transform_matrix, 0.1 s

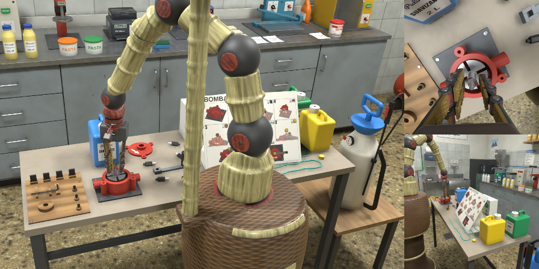R 423 324 92, 0 1 -100, -40 -92 -1, 27. Base. Camera -930 528 1012, 81 -32 -50, -33 -94 6
matrix: 0.916 -0.401 0.002 0.423 -0.401 -0.916 0.013 0.324 -0.004 -0.012 -1.000 0.092; gripper: 0.027
base: 0.000 0.000 0.000

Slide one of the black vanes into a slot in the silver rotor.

matrix: 0.919 -0.393 0.001 0.422 -0.393 -0.919 0.012 0.323 -0.004 -0.011 -1.000 0.123; gripper: 0.019
